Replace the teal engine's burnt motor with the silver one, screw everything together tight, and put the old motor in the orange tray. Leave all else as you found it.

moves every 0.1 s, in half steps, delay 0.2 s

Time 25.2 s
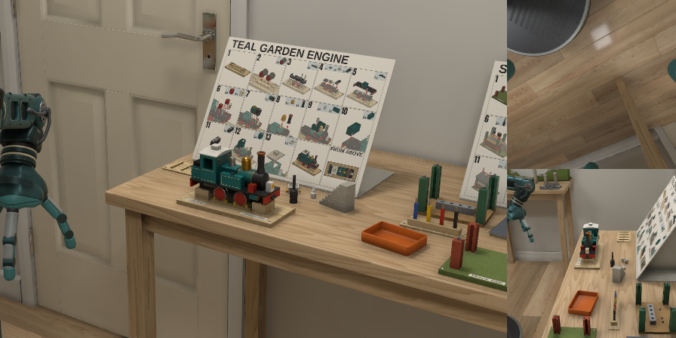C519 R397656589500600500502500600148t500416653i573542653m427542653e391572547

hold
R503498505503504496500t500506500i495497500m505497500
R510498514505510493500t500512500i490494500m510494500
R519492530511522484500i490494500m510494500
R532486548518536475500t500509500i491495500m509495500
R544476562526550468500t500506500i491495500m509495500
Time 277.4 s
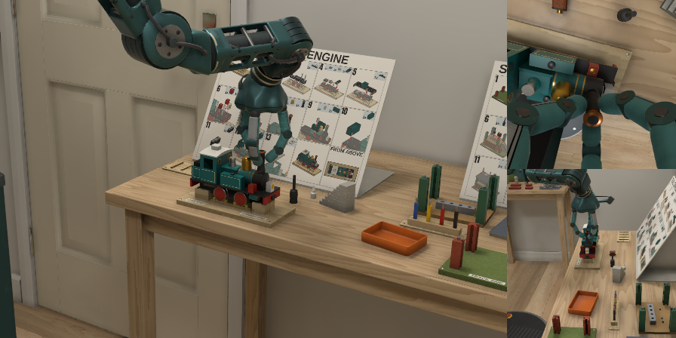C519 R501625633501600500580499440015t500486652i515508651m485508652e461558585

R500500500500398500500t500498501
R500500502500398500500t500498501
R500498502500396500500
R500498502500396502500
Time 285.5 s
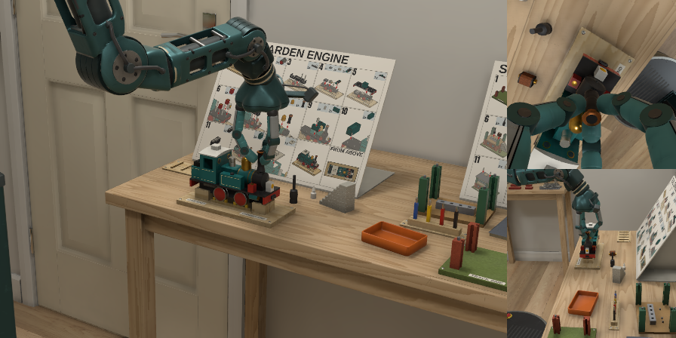C519 R501625633500600500458500409013t500484653i513508653m488507653e444568576

R502500500500396500500m498501500
R500500500500396500500
R500500500500398502500
R502500500500398502500
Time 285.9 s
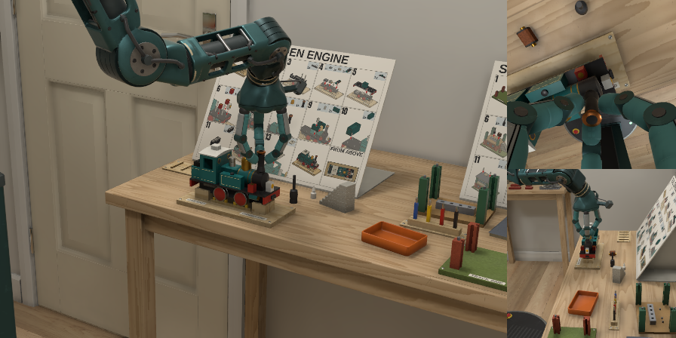C519 R501625633501600499528499404017t500483653i514508652m486508652e453564580

R502498500500398502500
R502498500500398502500
R500500500500396500500
R500500502500396500500
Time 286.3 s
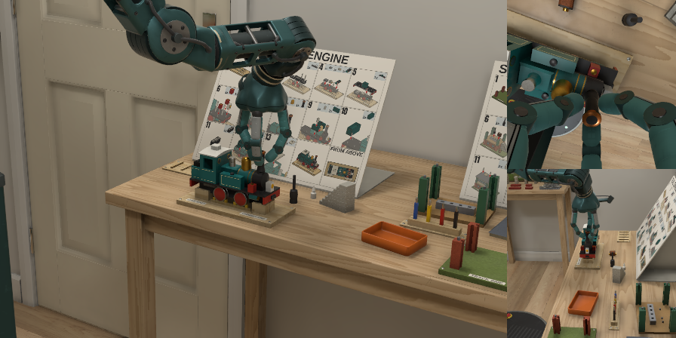C519 R501625633500600500585500447017t500483653i514508652m485509652e464555588

R498498502500398500500
R500498502500398500500
R500500500498398502500
R500498502498398502500
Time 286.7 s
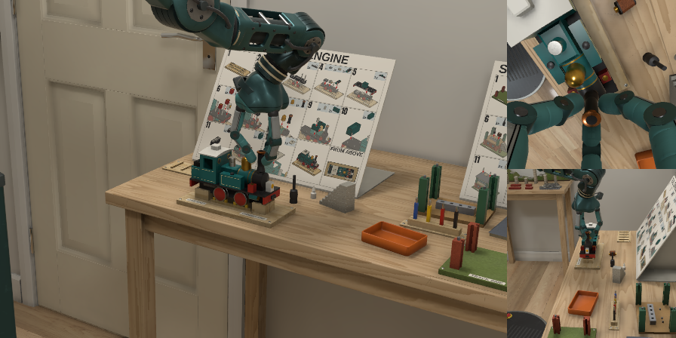C519 R502625633501600500599499517017t500483653i514508652m485509652e470544598

R498498502500396500500
R496500499500396500500
R496500497498398500500
R498498500498398500500
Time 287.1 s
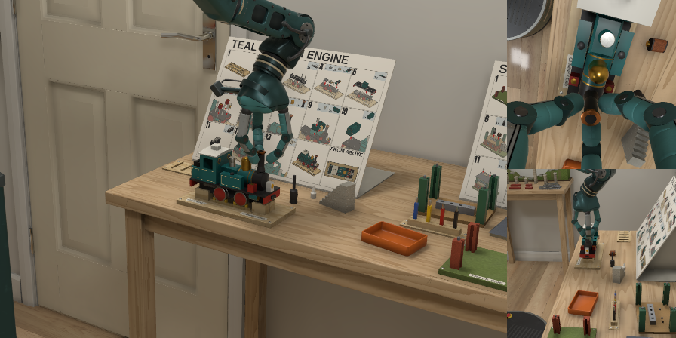C519 R502625633500600500562500579017t500483653i514508652m485509652e469540605

R498502500500398500500
R500502500500398500500
R500502500500398500500
R498500500500396498500
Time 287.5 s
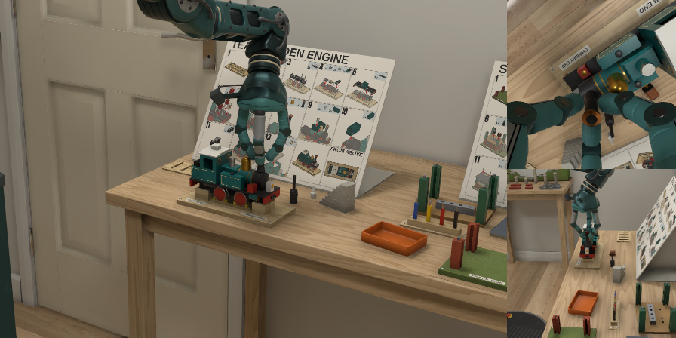C519 R502625633499600500494500600017t500483653i514508652m485509652e458550602

R496500497500396498500
R498500498500398498500
R498500498500398500500
R500502500500398500500
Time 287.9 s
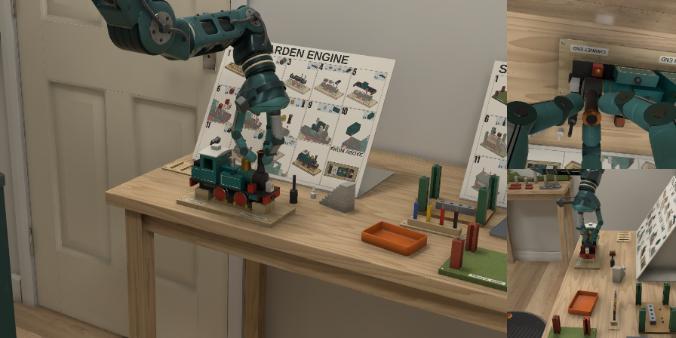C519 R501625633500600500429500570017t500483653i514508652m485509652e448561592

R500502500500398500500
R500500500500398500500
R498500498500398500500
R500500498502398500500
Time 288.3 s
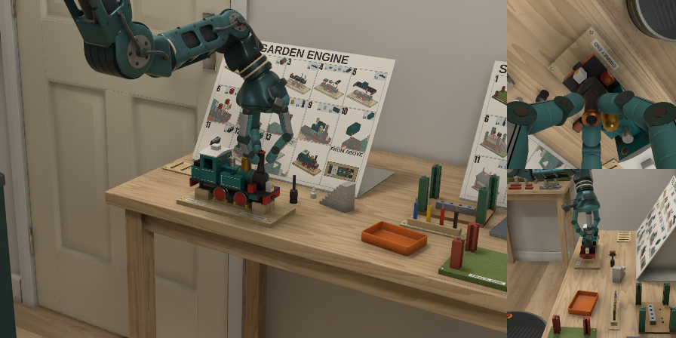C519 R501625633499600499400499505017t500483653i514508652m485509652e441567583

R502500498502422498500
R502500498502462498500
R500500498500490500500
R500500500
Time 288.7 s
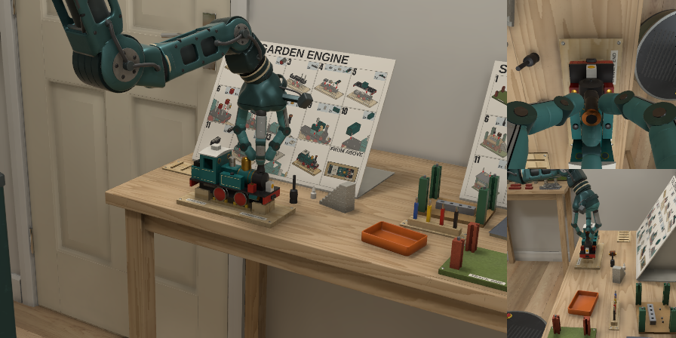C519 R502625633500600500415500447017t500483653i514508652m485509652e440569577

Rt500501500
Rt500506500i496498501m504498501
hold
Rt500506500i496498500m504498500
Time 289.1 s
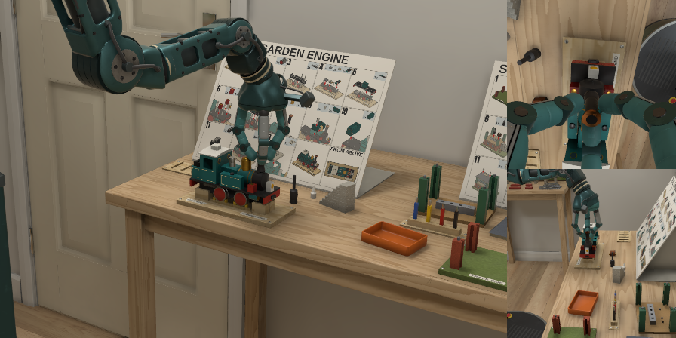C519 R502625633500600500416500446017t500483653i514508652m485509652e440569577

Rt500500499i494497499m506497499
Rt500504498i495497498m505497498
Rt500508496i490495495m510494495
Rt500513494i486492491m514492491
Ri485491491m515491491
R500500500500510500500m514492491
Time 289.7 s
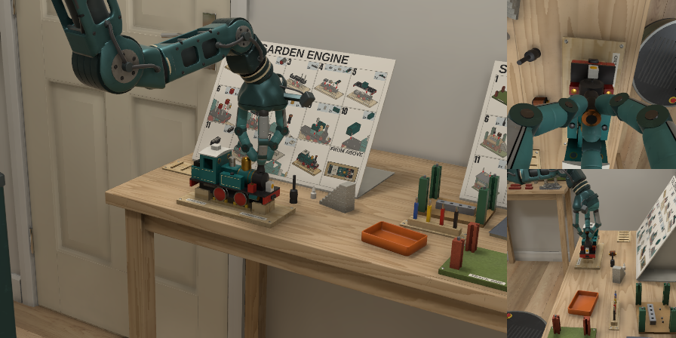C519 R502625633500600500416500446008t500488653i511506653m489506653e440569577

R498500500500526500500i486492491
R498500500500552500500
R498500500500580500500
R500500500500596500500
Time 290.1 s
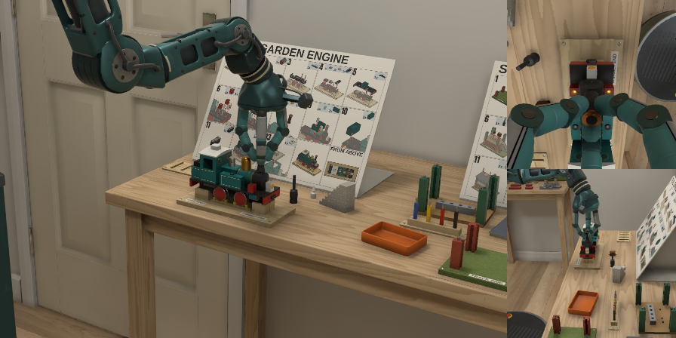C519 R501625633500600500407500462008t500488653i511506653m489506653e440569578

R500500500498602500500
R500500500498602500500
R500500500498602500500
R500500500500602500500
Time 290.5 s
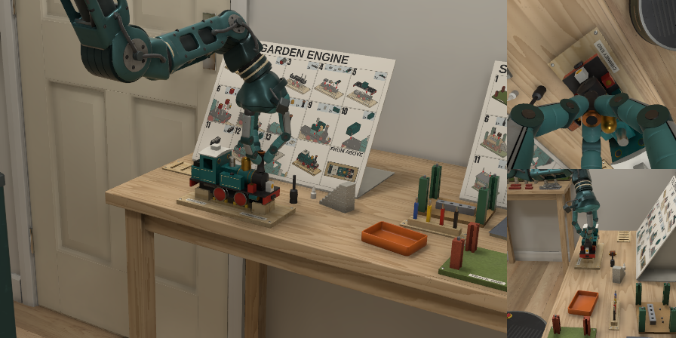C519 R501625633500600500405500531008t500488653i511506653m489506653e444565587

R500500500500602500500
R500500500500602500500
R498500500498602502500
R498500500500602502500
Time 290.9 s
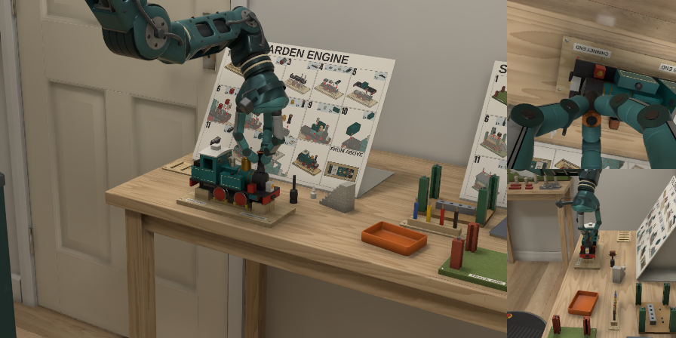C519 R501625633500600501449500586008t500488652i511506652m489506653e452557597

R500500500500602500500
R500500500500602500500
R498500500500602502500
R498500500500602502500
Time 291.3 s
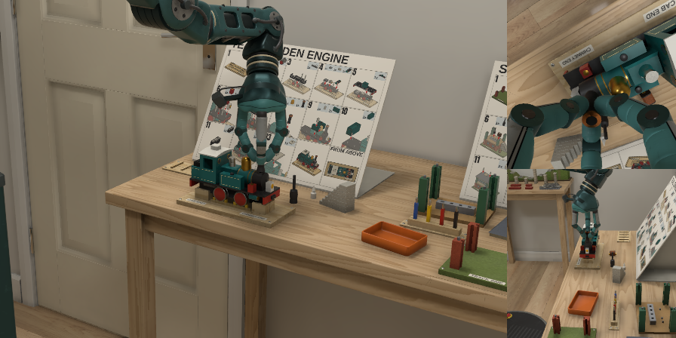C519 R501625633501600500519500598008t500488652i510506652m489506653e462546604

R500500500500602500500
R500500500500602500500
R498500500500602500500
R498500500500602500500
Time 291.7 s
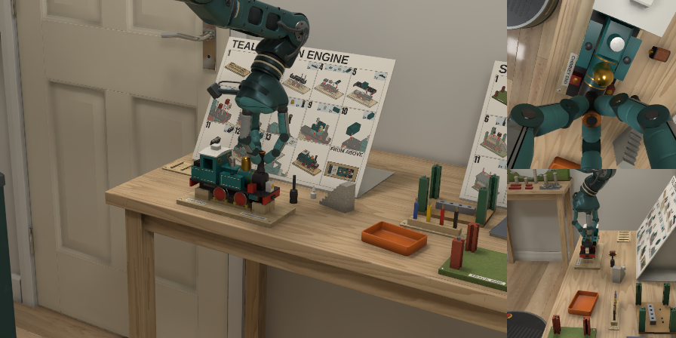C519 R501625633501600500579500561008t500488652i510506652m489506653e471538604

R500500500502600500500
R500500500502600500500
R500500500502602500500
R498500500500602500500
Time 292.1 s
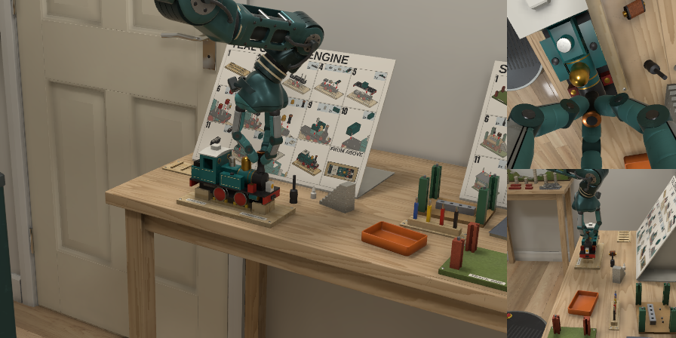C519 R501625633500600499600500494008t500488652i511506652m489506653e468548594

R498500500500602500500
R500500500500602500500
R500500500500602498500
R498500500500602498500
